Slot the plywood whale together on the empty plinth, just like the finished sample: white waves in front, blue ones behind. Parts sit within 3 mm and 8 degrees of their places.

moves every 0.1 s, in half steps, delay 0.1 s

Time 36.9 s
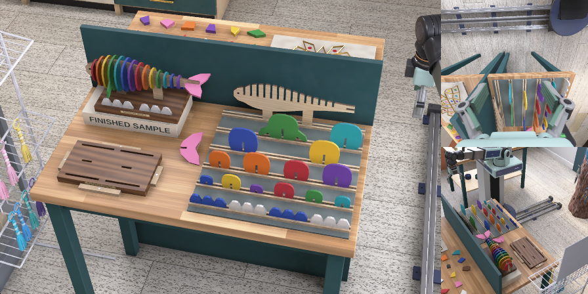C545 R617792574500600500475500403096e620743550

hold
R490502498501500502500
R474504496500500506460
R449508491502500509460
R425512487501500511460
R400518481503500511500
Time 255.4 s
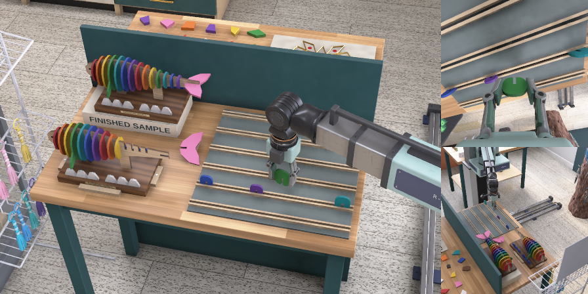C545 R527827547501600500584499446044e549770531

R376472533500548502500
R379470531500548502500
R378470533500546500500
R376470533500546500500
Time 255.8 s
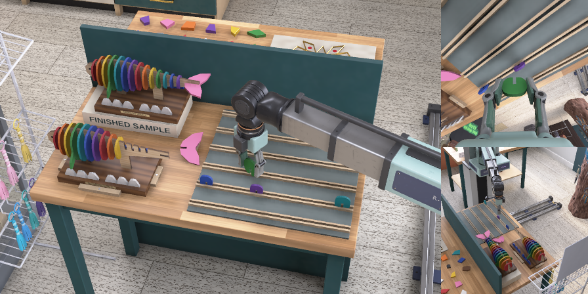C545 R507822553500600500567500425044e530766538

R376472533500546500500
R376472533500546502500
R376472533500546502500
R377470531500546502500
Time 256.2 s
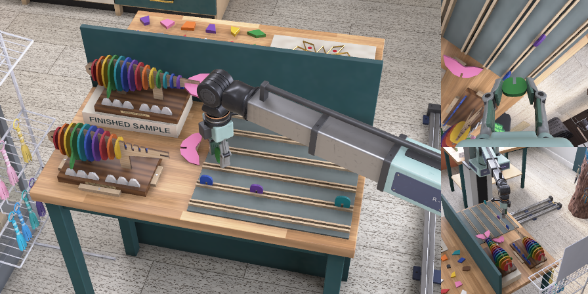C545 R487817558500600499545500411044e510762544

R378470533500548500500
R378470533500548500500
R378472533500548500500
R376472533500546500500
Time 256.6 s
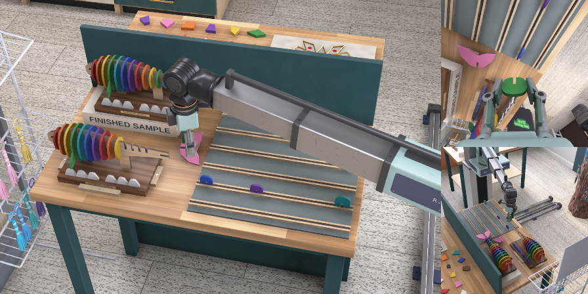C545 R467812563500600499519499402044e491758550

R376470533500546500500
R376470533500546502500
R376472533501542502500
R379476531501538502500
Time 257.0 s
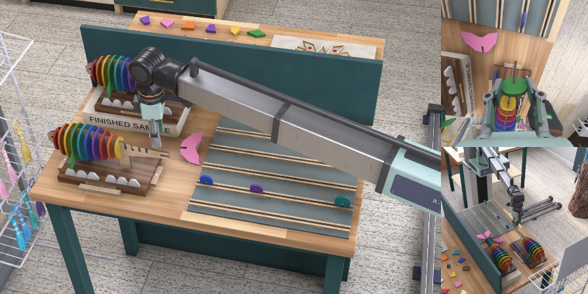C545 R446808569500600499493499400044e470753556

R387490529500530500500
R405506525500522500500
R435522519
R465530510
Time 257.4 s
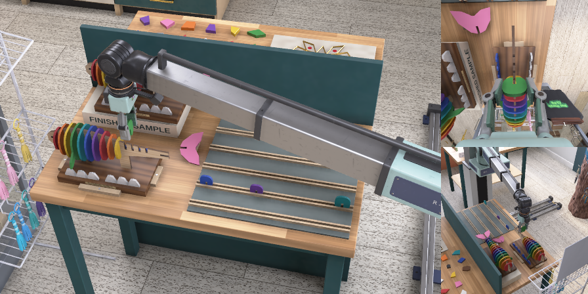C545 R428806574500600500476500403044e452751561

R487526503
R496520501
hold
hold
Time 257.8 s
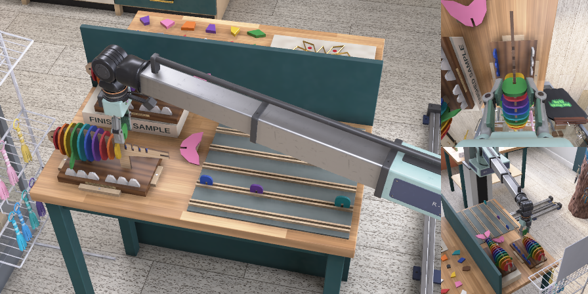C545 R425810574499600500475500403044e448755563

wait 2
R502506500
R502512500502500500500
R502524500
R502532500
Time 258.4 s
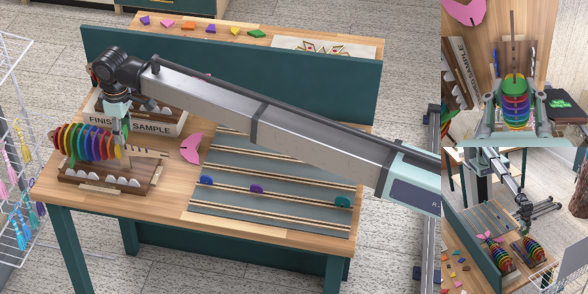C545 R425811574499600500475500403044e448756563

R500538500
R498538500
R498536500
R500530500
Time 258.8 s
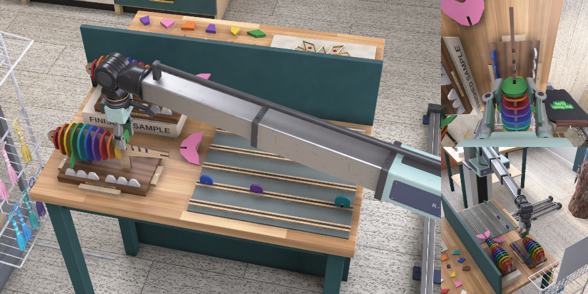C545 R426816574499600501475500403044e448761562

R504520499
R509514498
R502512500
R495514503
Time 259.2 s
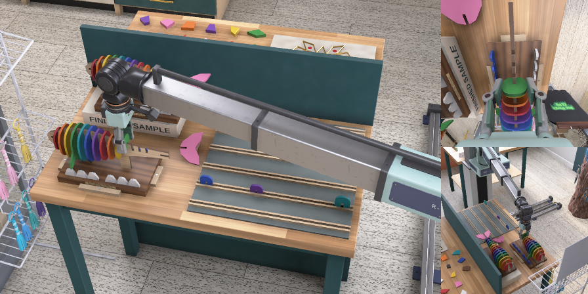C545 R425819574499600501475501403044e448763562

R491514504
R491514502
hold
hold
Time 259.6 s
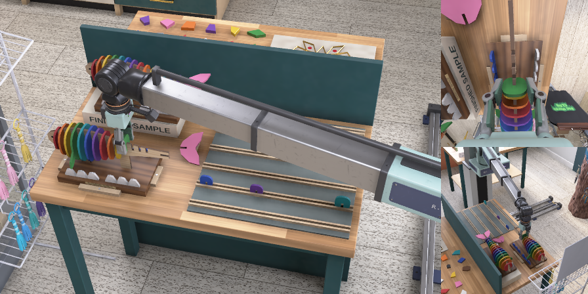C545 R425821575499600501475500403044e448764563

R496512501500500500500
R498520500
R498526500
R498528500
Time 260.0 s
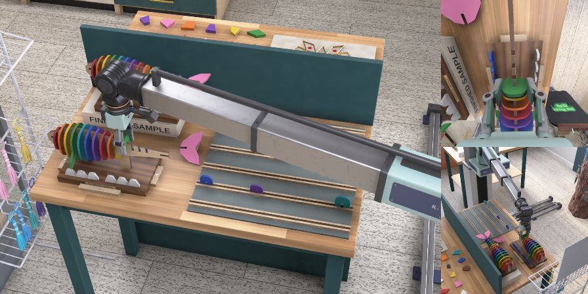C545 R425821575499600501475501403044e447765562

R498522501
R498518501
hold
hold
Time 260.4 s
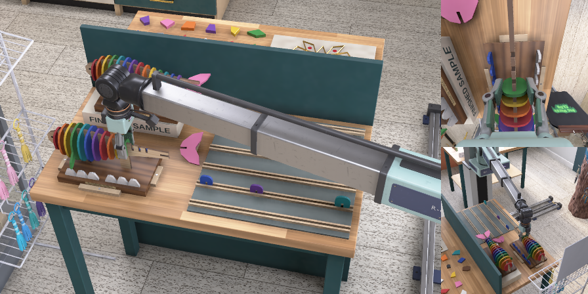C545 R425825574499600501475501403044e448768562

hold
hold
R500502500
hold
hold
hold
R500500500
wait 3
R500500500500500500513
hold
hold
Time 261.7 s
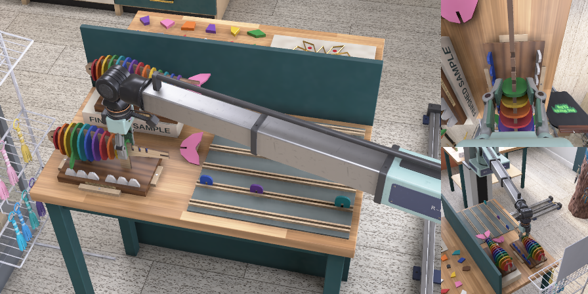C545 R425825574499600501475501403044e448768562

hold
hold
hold
R500488500
R500470500500498500500
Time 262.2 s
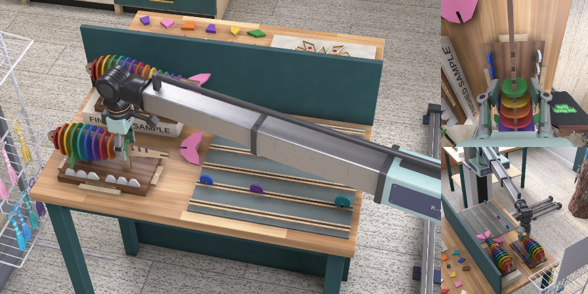C545 R425825574499600501475501403057e448768562

R507442498501490502500
R522422495501480502495
R555422485501470504500
R592436478500464506500
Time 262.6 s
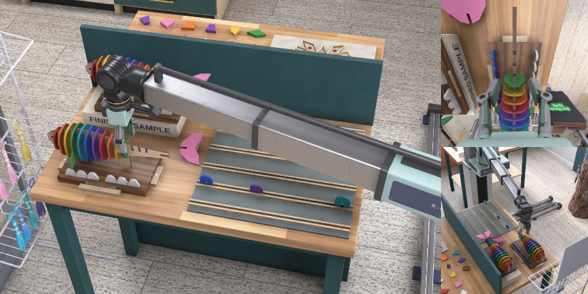C545 R426818574498600501479501402057e449762562

R619460468500460506500
R633480466500458508500
R637498465499456506500
R637508465499456506500
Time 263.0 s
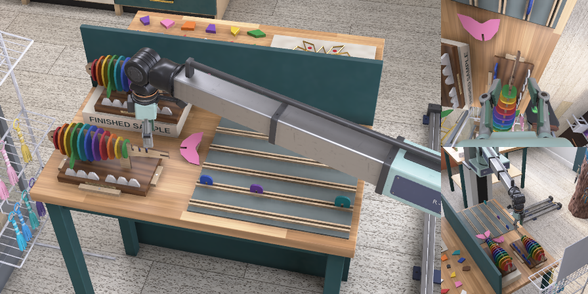C545 R446809569494600501504501400052e468754557

R637512465499456506500
R637514465498458508500
R637516465498458508500
R637516465496458507500
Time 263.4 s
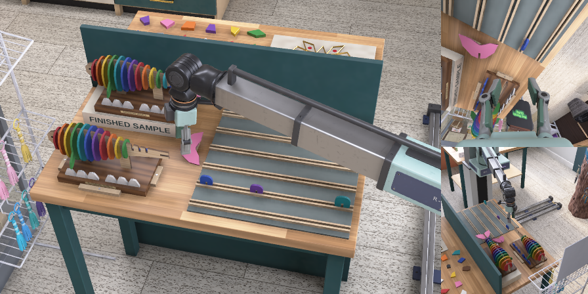C545 R468811563490599498528501404052e492756552

R637518465497458505500
R637516465497458505500
R637516465497458505500
R637516465497458505500
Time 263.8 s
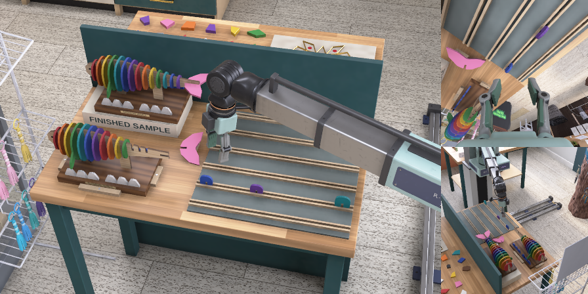C545 R491814557487599493550501414052e516759547

R637518463495456505500
R637518463495456503500
R637516463495456503500
R637516465495458503500
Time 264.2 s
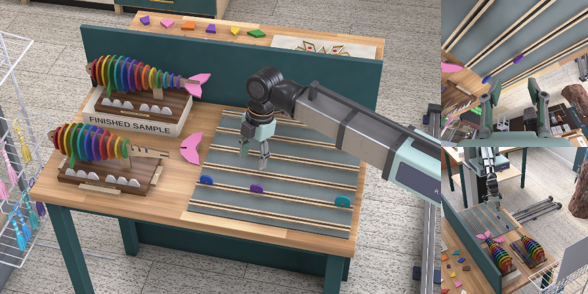C545 R511816552486598488568501427052e538762543

R637516465493458504500
R639516465493458502500
R639516465493458502500
R639516463493458502500
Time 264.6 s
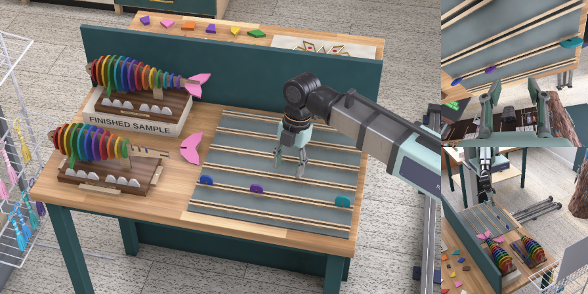C545 R536819545488598481585500448052e559764539

R637518463493460502500
R633522464494462500500
R617532470496470501500
R595540477498478500500
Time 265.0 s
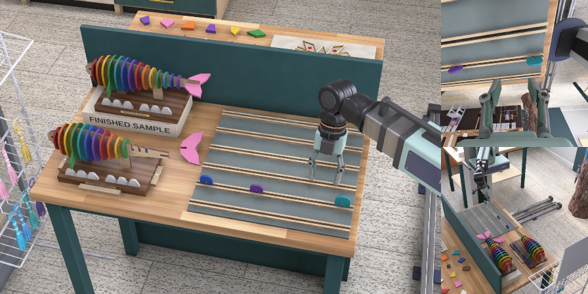C545 R559822539491597475595500468052e578767535

R562544485
R533542492
R511530497
R502520500
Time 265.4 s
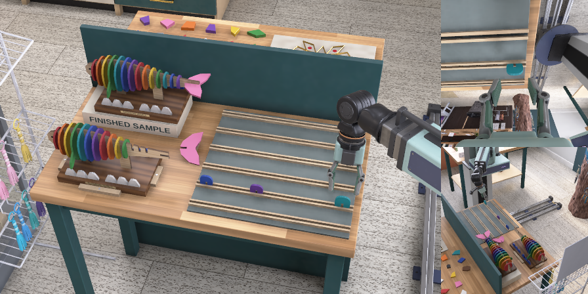C545 R569829537493596474597500475052e588773532

hold
R500504500
hold
hold
R500516500498500500500
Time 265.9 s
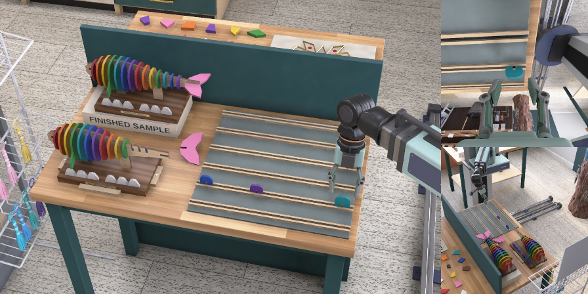C545 R569831537493596474597500475052e588775532

R500530500
R500544500
R500546500
R500542500
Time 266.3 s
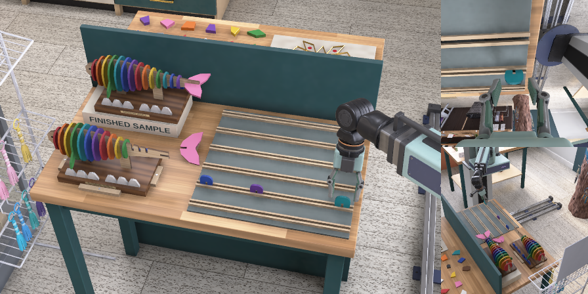C545 R569835537494596473597499475052e588778532

R500534500
R500522500
R500510500
hold
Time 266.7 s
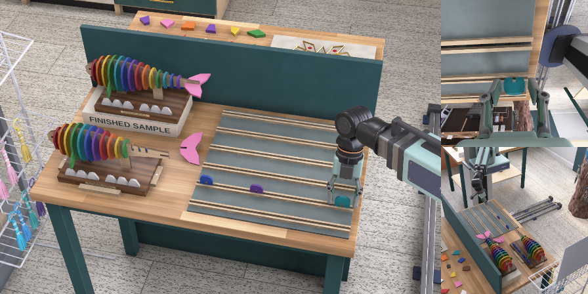C545 R569841537494596473597499475052e588783532

R500500500500500502460
R500500500500500502460
R500500500500500500460
R500500500500500500460
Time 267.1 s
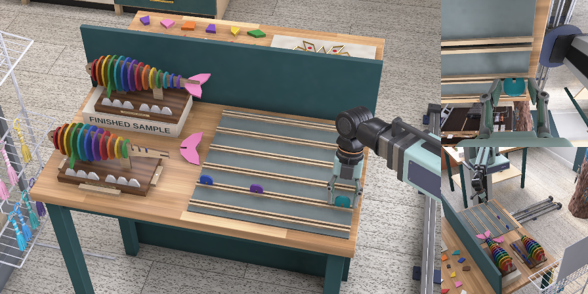C545 R569841537493596473597500475045e588783532

R500500500500500500460
hold
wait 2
R498484500
R493468502500502500500
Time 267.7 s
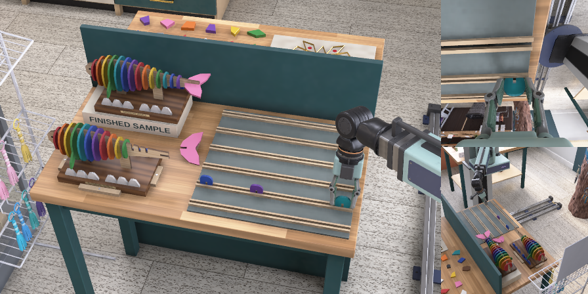C545 R569841537493596473597500475039e588783532

R473448508500510500500
R449442514500520500500
R414444521500532500500
R387454529500540500500
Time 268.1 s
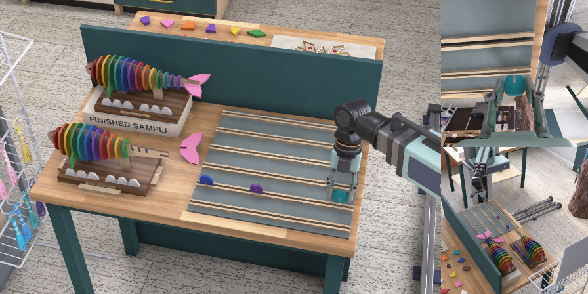C545 R566835538492596474596500471039e586778533

R370462533500544500500
R363468535500546500500
R361470535500548502500
R361472535500548502500
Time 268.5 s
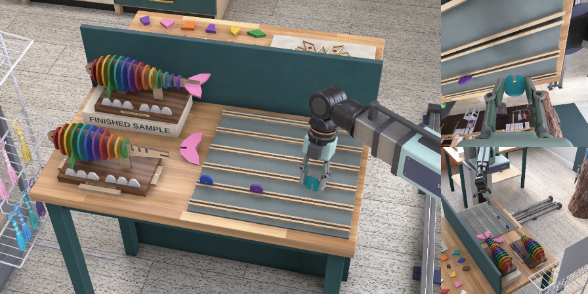C545 R546828543487596477586500449039e571772538

R361472535500548502500
R363472535500548500500
R363472535500546500500
R363470535500546500500
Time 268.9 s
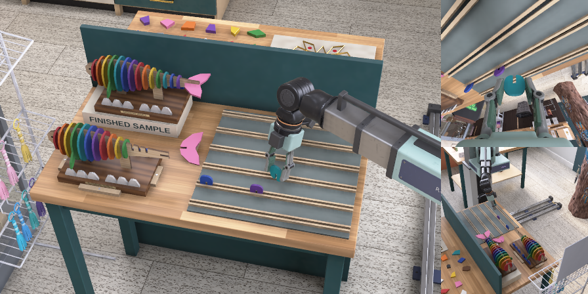C545 R524823549481596481569500428039e553768543

R363470535500546502500
R363472535500548502500
R363472535500548502500
R363472535500548500500
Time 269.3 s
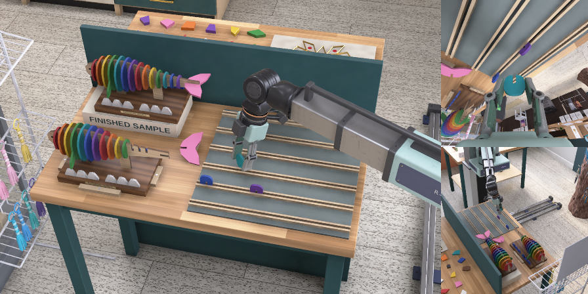C545 R501818555476596487548499412039e534764547

R361470535500546500500
R363470537500546500500
R363470535500546502500
R363472535501548502500
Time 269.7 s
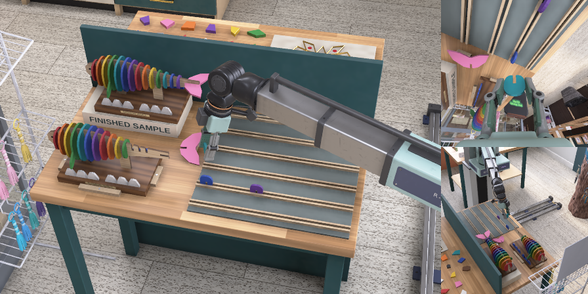C545 R478813560474596493523499403039e514760550

R363472535502548500500
R363472535500546500500
R363472535500542500500
R365476536500538500500
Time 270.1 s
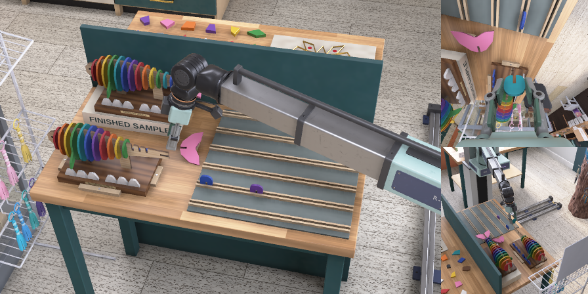C545 R456809566473596501496500400039e492756553

R379490531500530502500
R399508526502522500500
R433524518
R465530510
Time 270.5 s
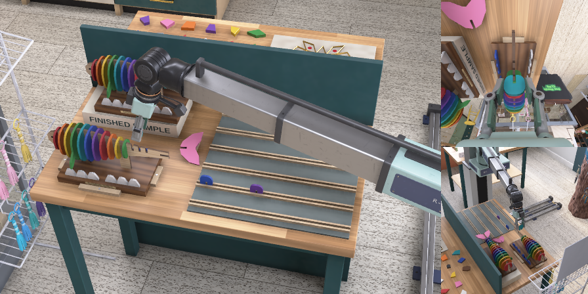C545 R437806571474596505478499402039e472754556

R487526503500502502500
R498520500
hold
hold
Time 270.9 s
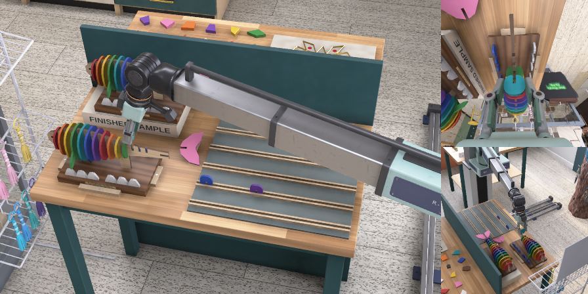C545 R431811573473596507475500403039e468757557

hold
hold
R502506500
R502512500501500502500
R502522499
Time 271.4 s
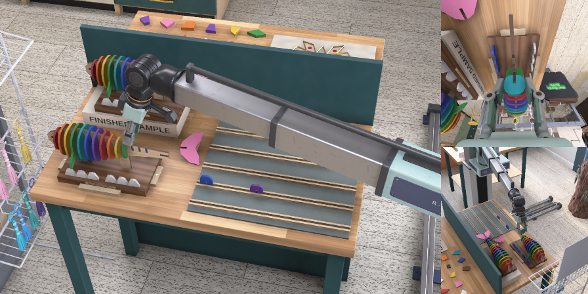C545 R431812573473596507475499403039e468758557

R502528499
R500532500
R498534501
R498532501
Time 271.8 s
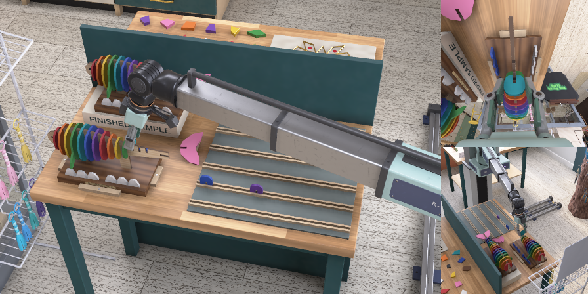C545 R431816573472596507475500403039e469762557

R498528500
R504520499
R509512498
R502510499
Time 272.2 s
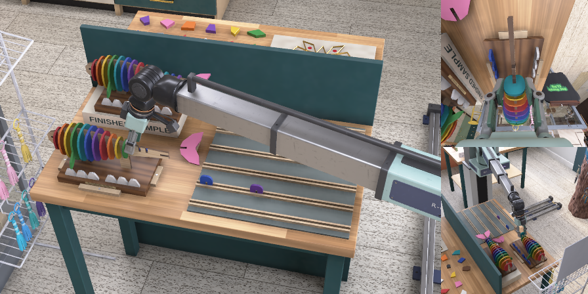C545 R431819573471596507475500403039e469766557

R494512500
R489512501
R493508502
hold
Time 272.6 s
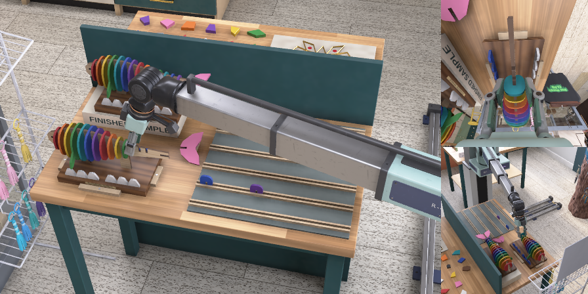C545 R431821573472596507475500403039e468767557

hold
R498508501
R498514500
R500520500
R500522500
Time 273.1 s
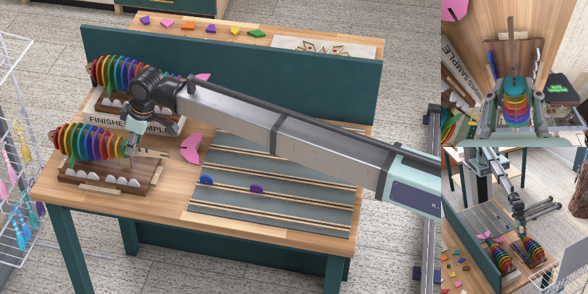C545 R431821573472596507475500403039e468767557

R500518500
R498516500
hold
hold
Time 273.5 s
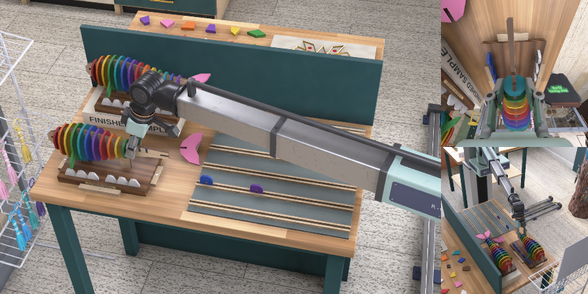C545 R431824573472596507475500403039e469770557

hold
R500500500
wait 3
R500502500500500500513
hold
